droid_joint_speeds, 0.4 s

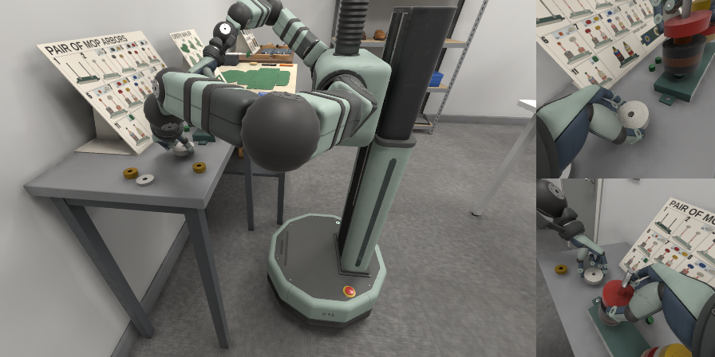R joints 129 28 75 112 39 -8 -7, 444 62 939, -21 45 -87, 90 43 1, 30, tips 13 11 105, 13 70 106, 6 38 52, -8 36 47. L joints 120 69 68 113 44 -19 -48, 469 192 846, -20 -45 -87, -91 41 0, 30, tips 12 -11 104, 12 -70 105, 5 -37 53, -8 -36 46. Torso joints 545. Base. Camera 177 740 1150, 9 -81 -57, -99 -11 0

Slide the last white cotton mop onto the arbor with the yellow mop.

[0.03, 0.06, 0.04, -0.02, 0.05, -0.09, -0.03, 0.56, 0.000, -0.018, 0.000, 0.000, 0.014, 0.000, 0.000, -0.001, 0.004, 0.000, 0.000, 0.003, 0.37, -0.21, 0.17, -0.11, 0.28, -0.26, 0.31, 0.81, 0.000, 0.000, 0.000, 0.000, 0.000, 0.000, 0.000, 0.000, 0.000, 0.000, 0.000, 0.000, 0.000, 0.000, 0.000, 0.000]
